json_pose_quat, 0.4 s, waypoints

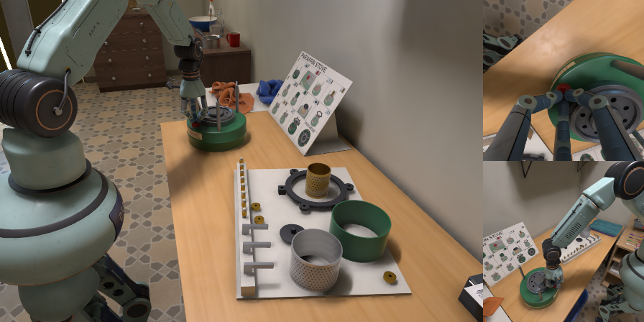R 355 419 117, 1 0 -100, 89 45 1, 5, tips 0 -10 146, 9 5 146, -9 5 146. Base. Camera 228 -729 644, 21 82 -53, 97 -26 -1
{"arm": {"position": [0.355, 0.419, 0.117], "rotation": [0.002, 0.524, 0.852, 0.003], "gripper": 0.005, "thumb": [0.000, -0.010, 0.146], "index": [0.009, 0.005, 0.146], "middle": [-0.009, 0.005, 0.146]}, "base": [0.000, 0.000, 0.000]}

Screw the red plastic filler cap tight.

{"arm": {"position": [0.354, 0.419, 0.119], "rotation": [0.002, 0.563, 0.826, 0.002], "gripper": 0.020, "thumb": [0.000, -0.020, 0.150], "index": [0.014, 0.009, 0.149], "middle": [-0.014, 0.009, 0.149]}}
